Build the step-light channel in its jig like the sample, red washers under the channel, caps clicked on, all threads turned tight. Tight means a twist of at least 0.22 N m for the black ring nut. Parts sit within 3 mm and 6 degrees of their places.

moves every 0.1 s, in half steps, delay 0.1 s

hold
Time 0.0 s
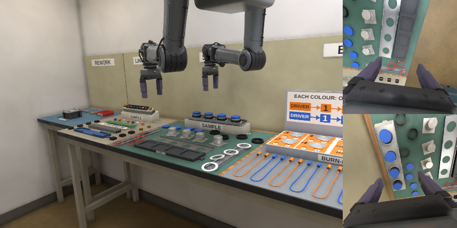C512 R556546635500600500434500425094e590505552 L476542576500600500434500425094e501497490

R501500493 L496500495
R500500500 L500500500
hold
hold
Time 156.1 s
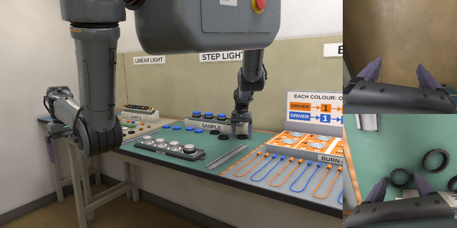C512 R588605592500600500410500544073e575521507 L405578475500600500422500437094e456536401

hold
hold
hold
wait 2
R500490500
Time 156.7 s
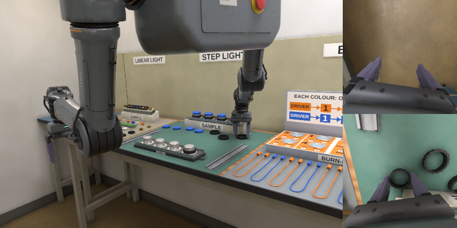C512 R588605592500600500410500544055e575521507 L405578475500600500422500437094e456536401

R500474500
R500448500
R500426500
R497420499500498500500
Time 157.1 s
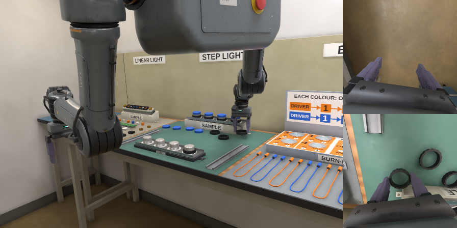C512 R588597592500600500410500544055e575523505 L405578475500600500422500437094e456536401

R491428495500492500500
R469454485500474500500
R446482476498454501500
R419500465498432501500
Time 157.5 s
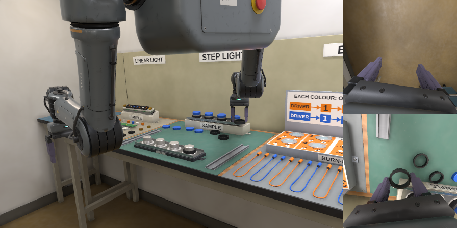C512 R584584590500600501405500531055e572526501 L405578475500600500422500437094e455536401

R404504459500418500500
R399506453500414500500
R397508453498412501500
R398508455498412501500
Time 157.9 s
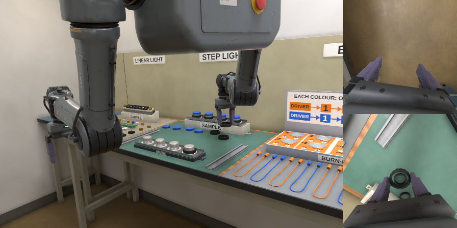C512 R563584580500600500405501469055e564532492 L405578475500600500422500437094e455536401

R398506455500412500500
R397506453500412500500
R399506454498412501500e461502486
R398506455498412501500e462498493
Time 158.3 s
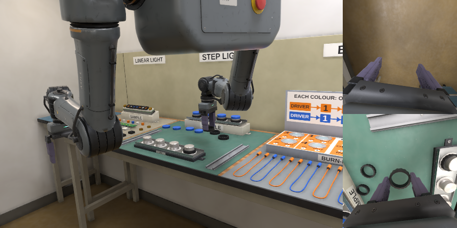C512 R540586570501600501446501416055e556534486 L405578474500600500422500437094e455536401

R396506456498412501500e464498492
R397506453498412501500e465496496
R399506454500414500500e467494499
R401506458500416500500
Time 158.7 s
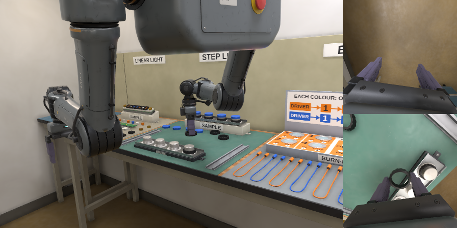C512 R517587561501600500511500401055e548534484 L405578475500600500422500437094e455536401

R409506461498422501500
R433504471498444501500
R459504481500466500500e495498498
R483508492501484502500
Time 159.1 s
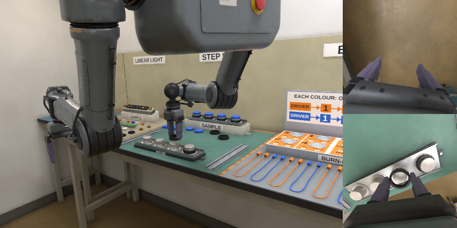C512 R499588553501600500558500419055e543532486 L405578475500600500422500437094e456536401

R497510497
R503508501
R501504502
R500502500
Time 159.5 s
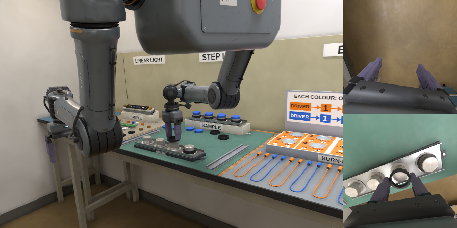C512 R498590553500600501562501421055e545532486 L405578475500600500422500437094e456536401

hold
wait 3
R500504500
R501508502
R503516501
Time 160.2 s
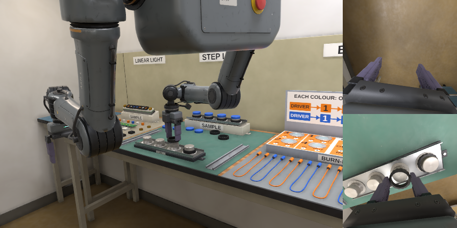C512 R498591553500600501561500421055e545532486 L405578475500600500422500437094e456536401

R501524502
R500530500
R500528500
R500518500
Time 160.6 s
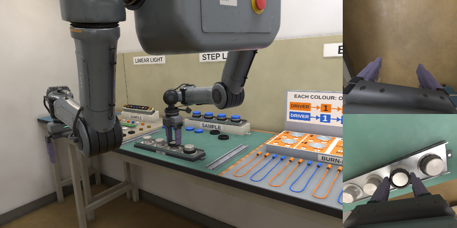C512 R499596553500600501561500421055e549532489 L405578475500600500422500437094e456536401

R500510500
hold
hold
R500502500500530500500
